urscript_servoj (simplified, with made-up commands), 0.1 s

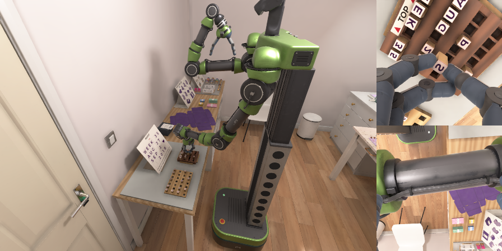R joints -2 78 129 -1 113 1, 266 -214 1587, 0 0 -100, 100 0 0, 126, tips 0 -75 146, 12 74 147, -12 74 147. L joints -26 18 67 30 -106 55, 470 -19 886, 5 1 -100, -89 -46 -5, 0, tips 0 12 145, 12 -11 146, -12 10 129. Torso joints 790. Base. Camera 211 986 1831, 20 -81 -56, -98 -22 -3
right: servoj([-0.0317, 1.3577, 2.2577, -0.0214, 1.9703, 0.0163])
right: rq_move(0)
right: set_thumb([0.000, -0.075, 0.146])
right: set_index([0.012, 0.074, 0.147])
right: set_middle([-0.012, 0.074, 0.147])
left: servoj([-0.4458, 0.3055, 1.1669, 0.5299, -1.8455, 0.9668])
left: rq_move(255)
left: set_thumb([0.000, 0.012, 0.145])
left: set_index([0.012, -0.011, 0.146])
left: set_middle([-0.012, 0.010, 0.129])
set_torso([0.790])
set_base([0.000, 0.000, 0.0000])

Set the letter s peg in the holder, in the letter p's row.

right: servoj([-0.0321, 1.3574, 2.2572, -0.0222, 1.9713, 0.0160])
left: servoj([-0.5568, 0.3474, 1.0917, 0.5720, -1.7508, 1.0472])
left: set_thumb([0.000, 0.004, 0.142])
left: set_index([0.012, -0.005, 0.143])
left: set_middle([-0.012, 0.012, 0.128])
set_base([0.000, 0.000, -0.0002])
